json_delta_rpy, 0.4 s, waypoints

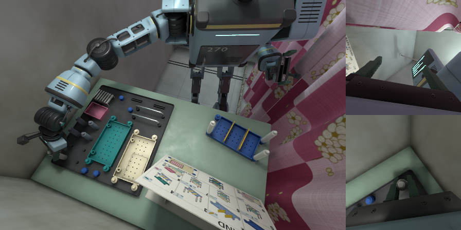R 590 -761 69, 44 -37 -82, -62 -79 2, 21. L 252 223 224, 55 -24 80, -81 9 58, 110. Base. Camera 741 -231 741, -46 -4 -89, -2 100 -3

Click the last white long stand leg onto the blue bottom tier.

{"right": {"position": {"x": 0.2, "y": 4.2, "z": 14.0}, "rotation": {"roll": 0.2, "pitch": -0.1, "yaw": 0.1}, "grip": 0.00}, "left": {"position": {"x": 0.0, "y": 0.1, "z": -0.1}}}
